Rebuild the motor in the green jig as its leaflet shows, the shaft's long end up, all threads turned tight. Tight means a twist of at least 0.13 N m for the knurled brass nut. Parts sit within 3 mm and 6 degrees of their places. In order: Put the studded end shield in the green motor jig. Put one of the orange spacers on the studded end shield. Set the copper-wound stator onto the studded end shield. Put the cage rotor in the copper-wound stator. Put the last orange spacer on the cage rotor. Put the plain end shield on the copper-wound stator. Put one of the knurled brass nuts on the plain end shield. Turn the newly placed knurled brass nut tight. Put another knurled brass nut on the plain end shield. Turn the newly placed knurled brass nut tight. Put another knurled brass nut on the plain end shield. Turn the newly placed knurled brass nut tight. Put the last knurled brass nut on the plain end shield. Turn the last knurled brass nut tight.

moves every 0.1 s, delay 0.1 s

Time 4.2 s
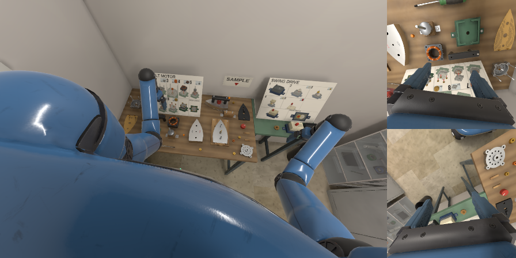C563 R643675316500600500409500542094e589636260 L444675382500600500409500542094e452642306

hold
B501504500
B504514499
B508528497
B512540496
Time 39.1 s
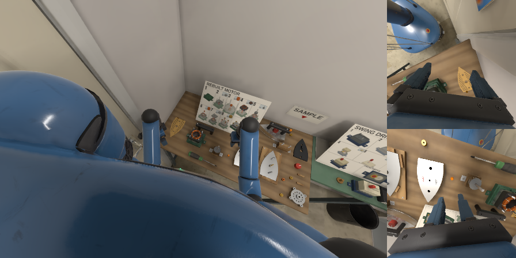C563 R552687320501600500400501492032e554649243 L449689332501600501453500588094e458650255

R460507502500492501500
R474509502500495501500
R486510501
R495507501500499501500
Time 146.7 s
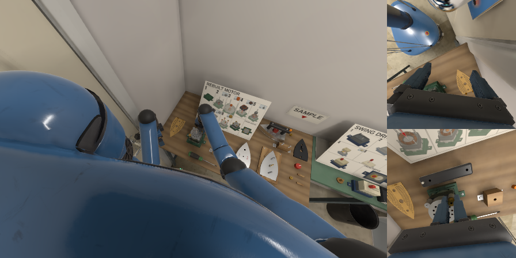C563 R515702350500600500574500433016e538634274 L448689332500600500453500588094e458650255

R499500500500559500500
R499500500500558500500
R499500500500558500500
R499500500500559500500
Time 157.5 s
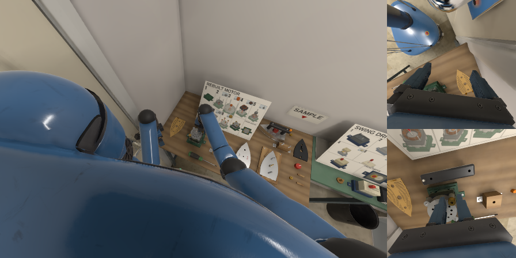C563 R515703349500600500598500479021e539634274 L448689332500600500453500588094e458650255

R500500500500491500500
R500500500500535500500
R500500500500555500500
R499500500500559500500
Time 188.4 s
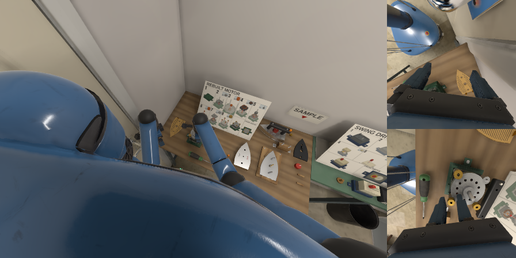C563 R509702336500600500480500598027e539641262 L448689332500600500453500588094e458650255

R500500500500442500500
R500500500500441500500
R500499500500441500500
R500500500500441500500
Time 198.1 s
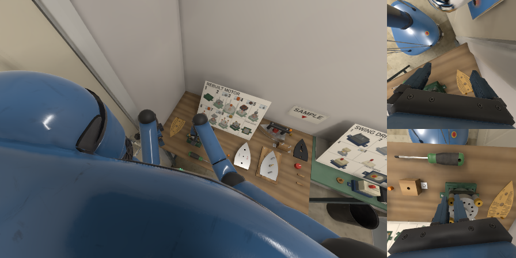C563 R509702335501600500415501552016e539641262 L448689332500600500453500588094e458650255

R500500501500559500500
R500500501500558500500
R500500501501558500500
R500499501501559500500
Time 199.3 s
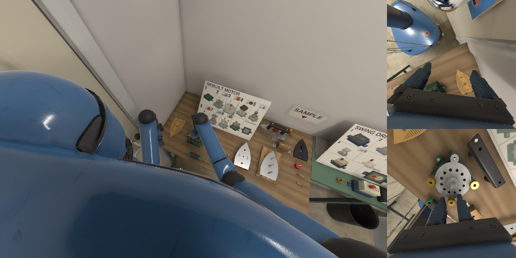C563 R509702336500600499582501557027e539641262 L448689332500600500453500588094e458650255

hold
hold
R500500500500475500500
R500500500500450500500
R500500500500442500500
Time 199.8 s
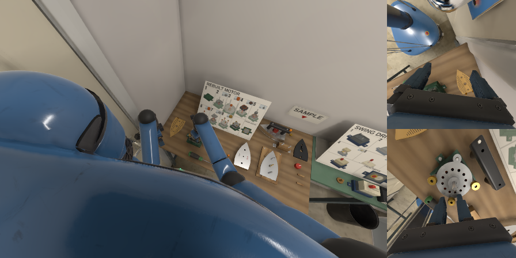C563 R509702336500600499564501577027e539641262 L448689332500600500453500588094e458650255

R500500500500441500500
R500500500500441500500
R500500500500441500500
R500500500500442500500
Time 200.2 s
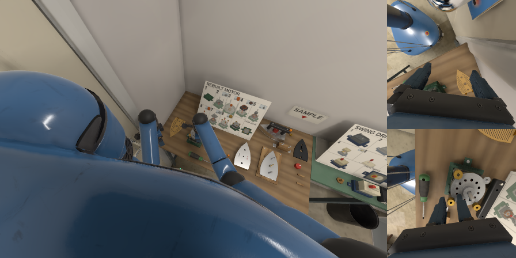C563 R509702336501600499480501598027e539641262 L448689332500600500453500588094e458650255

R500500500500442500500
R500499500500442500500
R500499500500441500500
R500500500500441500500
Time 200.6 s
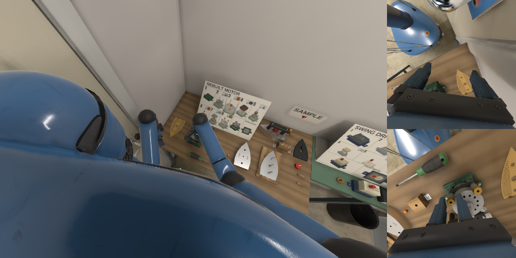C563 R509702336501600500411501546027e539641262 L448689332500600500453500588094e458650255

R500500500500441500500
R500500500500442500500
R500500500500442500500
R500500500500441500500
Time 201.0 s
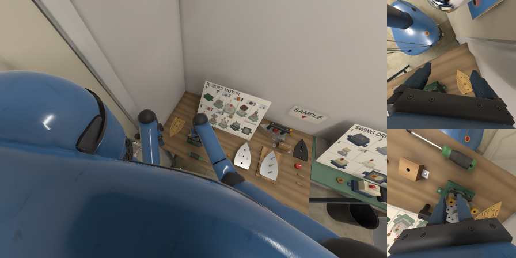C563 R509702336500600501414500449027e539641261 L448689332500600500453500588094e458650255

R500499500500441500500
R500499499500441500500
R500500499500442500500
R500500500500442500500
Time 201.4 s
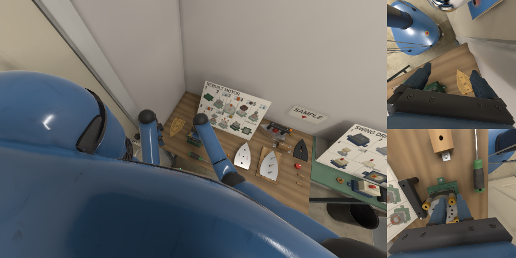C563 R509702336499600500476500403027e539641261 L448689332500600500453500588094e458650255

R500499500500441500500
R500499500501441500500
R500500500501441500500
R500500500500441499500
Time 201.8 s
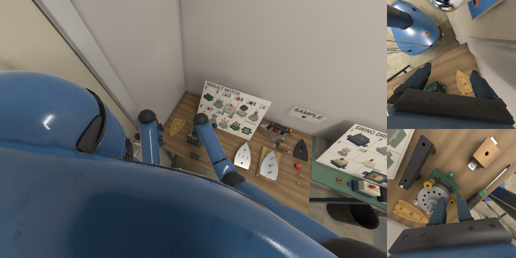C563 R509702336499600500561501421027e539641261 L448689332500600500453500588094e458650255

R500500500500441499492
R500500500500442500500
R500500499500450500482
R500500499500491500500
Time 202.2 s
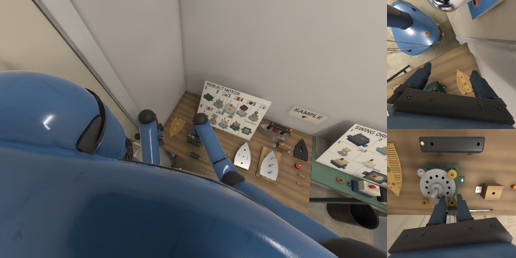C563 R509702336500600500600500505027e539641262 L448689332500600500453500588094e458650255

R500500500500536500500
R499500500500555501500
R499500500500559501500
R499500500500559500500
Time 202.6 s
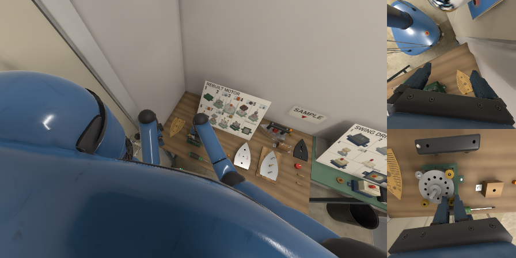C563 R509702336499600500586501449016e539641262 L448689332500600500453500588094e458650255

R499500500500559500504
R499500500500558500500
R499500501500558500500
R499500501500558500500
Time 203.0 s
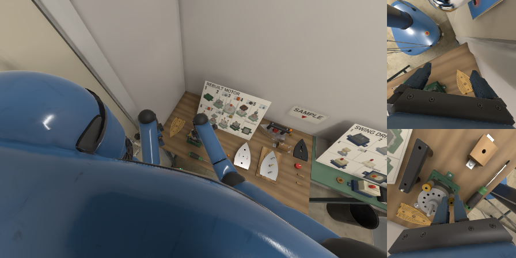C563 R509702336500600500514500401016e539641261 L448689332500600500453500588094e458650255

R499500501500559500500
R499500501500559500500
R499500501501558500500
R499500502501558500500
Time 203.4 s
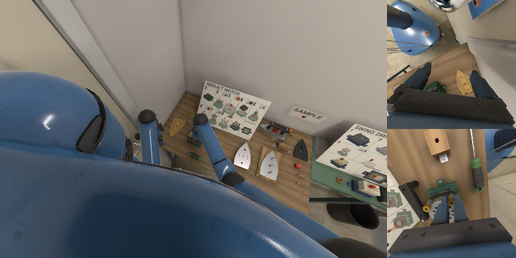C563 R509703335500600500431500428016e539641261 L448689332500600500453500588094e458650255

R499500502500554500500
R499500502500534500500
R499500502501512500500
hold
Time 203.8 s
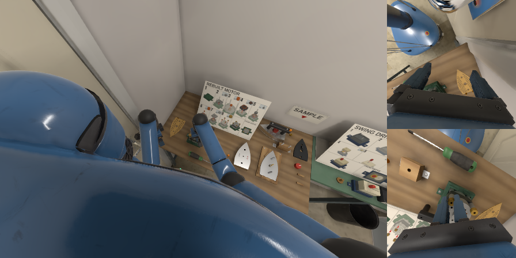C563 R509703336501600500402501483016e539641262 L448689332500600501453500588094e458650255

hold
R499500502501515500500
R499500502501530500500
R500500502501535500500
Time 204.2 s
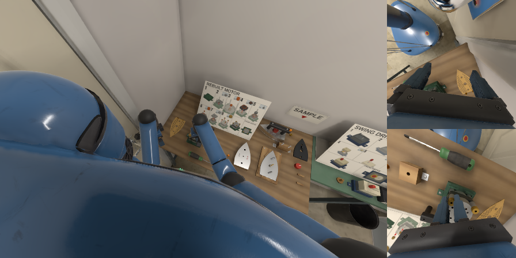C563 R509703335501600500400501499016e539641262 L448689332500600500453500588094e458650255

R500500502501535500500
R500500502501535500500
R500500502501536500500
R500500502501536500500
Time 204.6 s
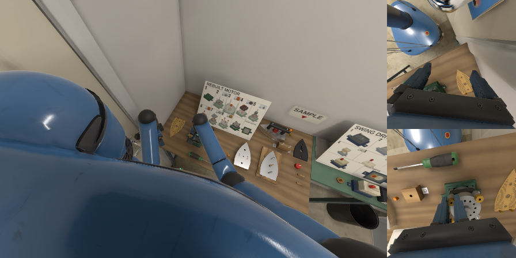C563 R509703335501600500414501551016e539641262 L448689332500600500453500588094e458650255

R500500502500536500500
R500500502500536500500
R500500501501536500500
R500500501501536500500
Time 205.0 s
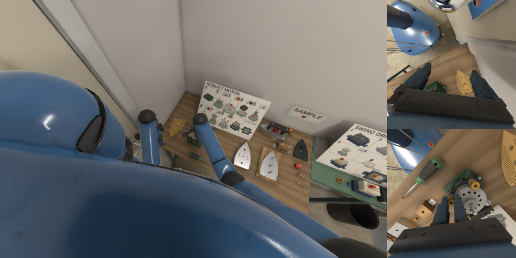C563 R509703335501600500459501591016e539641262 L448689332500600500453500588094e458650255

R500500501500536500500
R500500501500536500500
R500500501500534500500
R500500501501521500500
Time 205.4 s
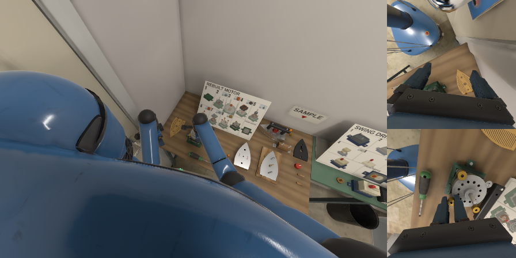C563 R509703336501600499505501600017e538641262 L448689332500600500453500588094e458650255

R500500501501508500500
hold
R500500501500500500500
R500500501500500500510
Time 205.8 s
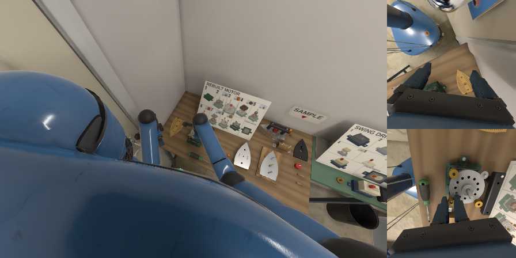C563 R509703336500600500518500598017e539641262 L448689332500600500453500588094e458650255

hold
hold
R500500500
hold
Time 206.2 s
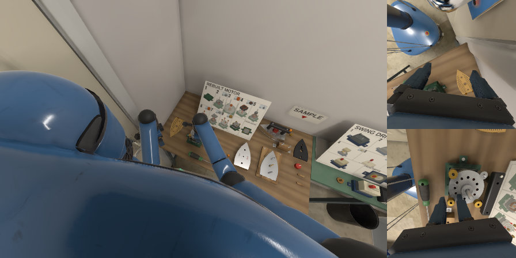C563 R509703336500600500518500598027e539641262 L448689332500600500453500588094e458650255

hold
R500490499
R500478499
R502465500500499500500
R507459498500499500509
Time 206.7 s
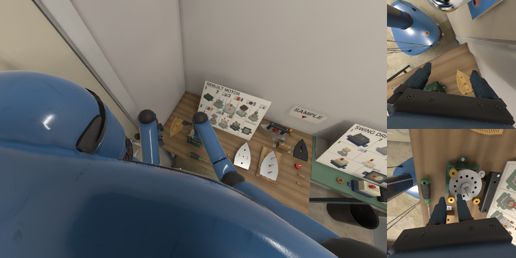C563 R509696335500600500518500598027e539641262 L448689332500600500453500588094e458650255

R526467491500501500500
R546481484500503500500
R556494480500504500500
R559501479500505500500
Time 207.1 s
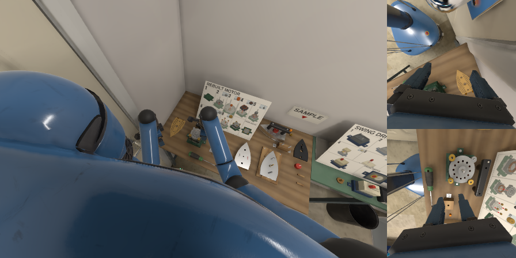C563 R523684331500600501520499598036e546645254 L449689332501600500453500588094e459650255

R559504479499507500500
R559504479499508500500
R558504480500508499500
R558504479500509499500
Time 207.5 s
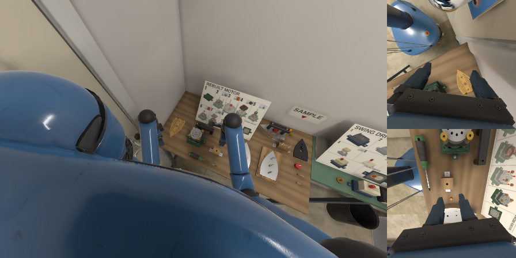C563 R548685322499600500530500595036e554649244 L448689332500600500453500588094e458650255

R559504479500510499500
R559504479499511499500
R560504479499512499500
R559504479500512499500
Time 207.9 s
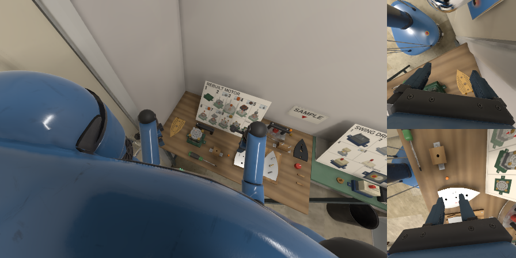C563 R574687313499600500545500589036e558650237 L448689332500600500453500588094e458650255

R559504479500512499500
R558503480500512499500
R552503482500510499500
R544503485499508499500
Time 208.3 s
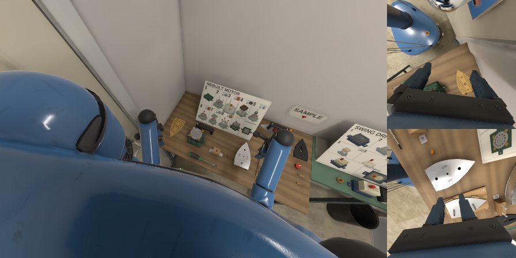C563 R599688304499600501560500580036e562650236 L448689332500600500453500588094e458650255

R532502489499506499500
R521501492500504499500
R511500496
R503500499500501500500
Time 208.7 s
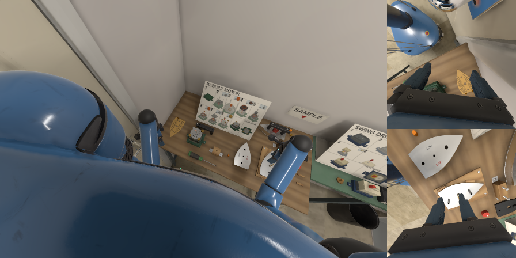C563 R611689299500600500566500575036e565649237 L448689332500600500453500588094e458650255

hold
hold
B501499501
B505494509
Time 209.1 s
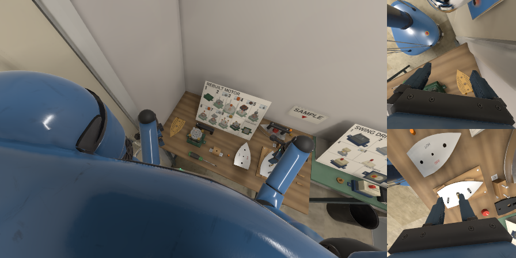C563 R612689299500600500566500575036e565649237 L448689332500600500453500588094e458650255

B512485524
B521476539
B528468552
B533463560
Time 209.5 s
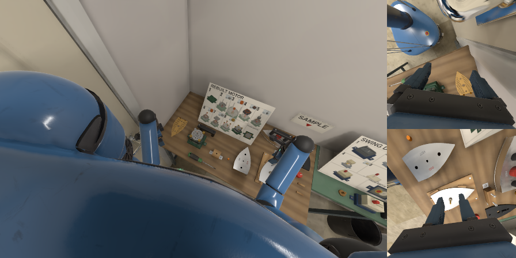C562 R612688300500600501566499575036e567649238 L449689332501600501453500588094e460650256

B535461563
B534462561
B530466556
B523474545
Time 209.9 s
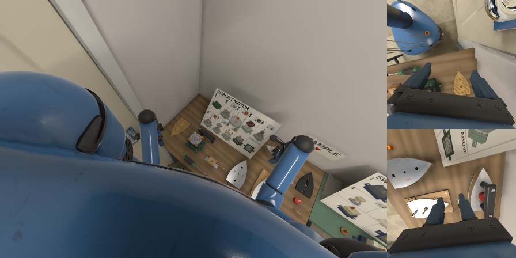C563 R611689299499600500566500575036e563649237 L448689332500600500453500588094e457650255

B515483530
B507492513
hold
hold
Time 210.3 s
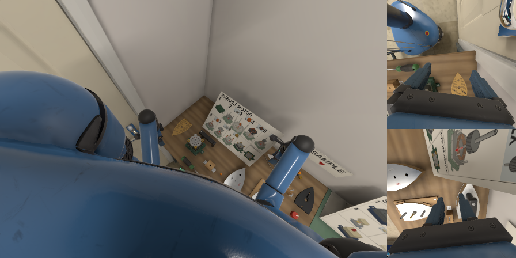C563 R611689299500600500566500575036e564649237 L448689332500600500453500588094e457650254

hold
hold
hold
hold
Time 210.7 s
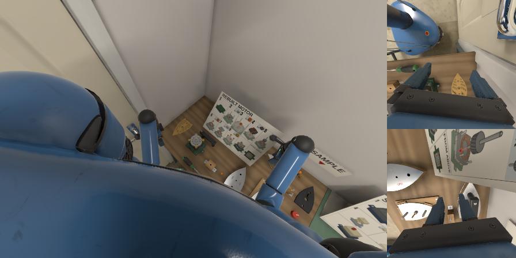C563 R611689299500600500566500575036e565649237 L448689332500600500453500588094e458650255

hold
hold
hold
R510497495500501500500
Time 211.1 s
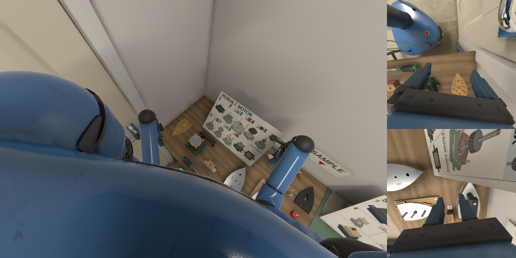C563 R612689299500600500566500575036e565649237 L448689332500600500453500588094e458650255

R524494491500503500500
R538491487500504500500
R548488484500504500500
R551487481500504500500
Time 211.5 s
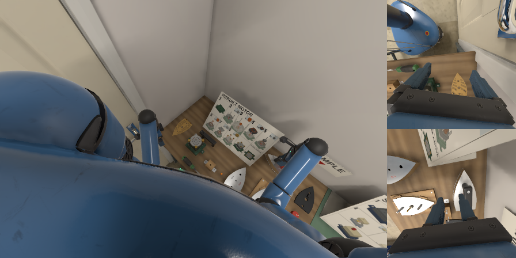C563 R627685294499600501570500571036e572648240 L448689332500600500453500588094e458650255

R551488480500503499500
R551490480499503499500
R551495481
R549508482
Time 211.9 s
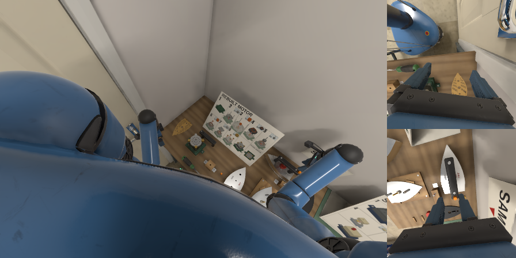C563 R650681285500600500573500568036e585643243 L448689332500600500453500588094e458650255

R545521484
R535535488500498499500
R524545491500495499500
R513545495500494499500
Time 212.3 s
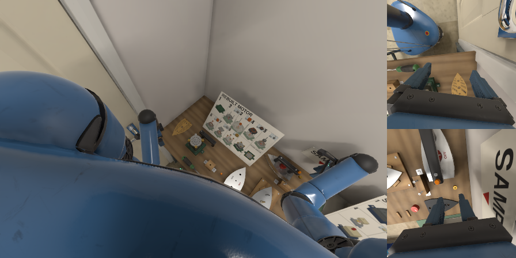C563 R666698279499600500570501572036e594639243 L448689332500600500453500588094e458650255

R506539498500494499500
R502529500501495499500
R500519501501497499500
R500510500500498499500
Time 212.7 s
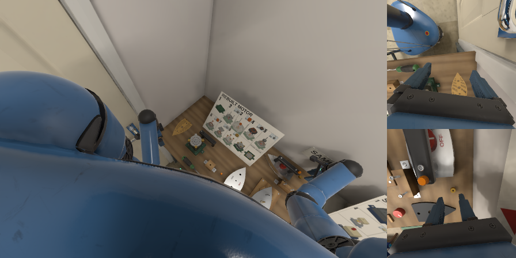C563 R667709278500600500566500575036e596638244 L448689332500600500453500588094e458650255

R500503500
R499500500500500500500
hold
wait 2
R501507502
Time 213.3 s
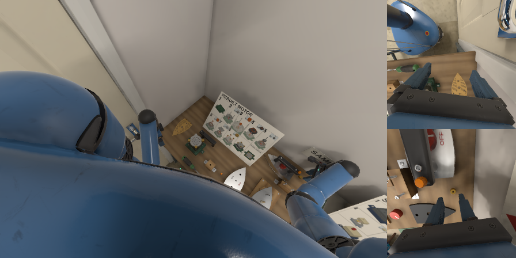C563 R667710279500600500565500576036e596638244 L448689332500600500453500588094e458650255

R501514503
R501520503
R501523502
R501521501
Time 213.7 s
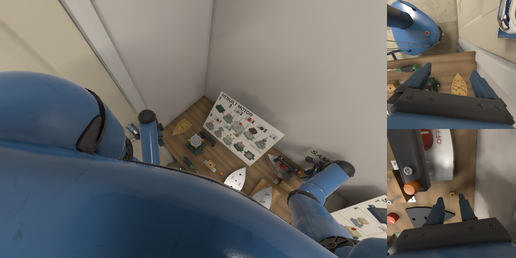C563 R668717280500600500565500576036e599636246 L448689332500600500453500588094e458650255

R500517500
R500511500
R500506500
R500502500
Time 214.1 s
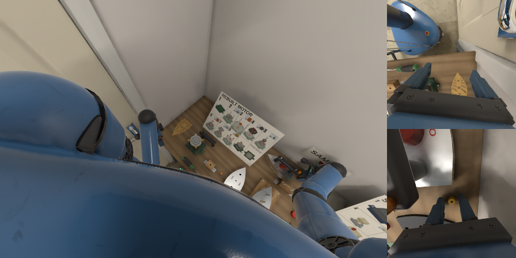C563 R668724280500600500565500576036e602634247 L448689332500600500453500588094e458650255

hold
hold
R500499500500500500472
hold
R500500500
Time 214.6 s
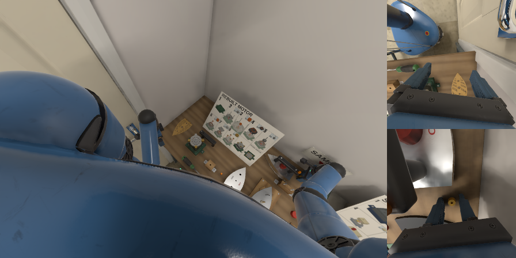C563 R668724280500600500565500576036e602634247 L448689332500600500453500588094e458650255

hold
hold
hold
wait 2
R500490500
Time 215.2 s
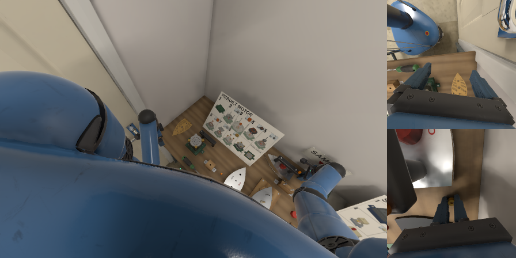C563 R668724280500600500565500576016e602634247 L448689332500600500453500588094e458650255

R500479500
R500468500
R499459500500497500500
R493451501500484501500
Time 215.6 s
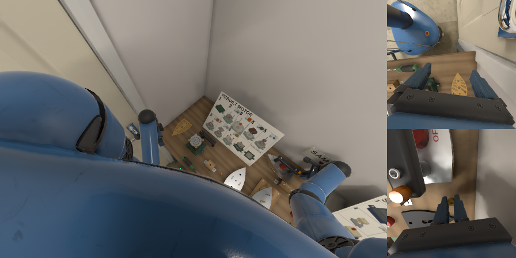C563 R668711280501600500564499577016e597638244 L448689332500600500453500588094e458650255

R485447502500469501500
R473452505500461500500
R461460509499457500500
R451470511499455501500
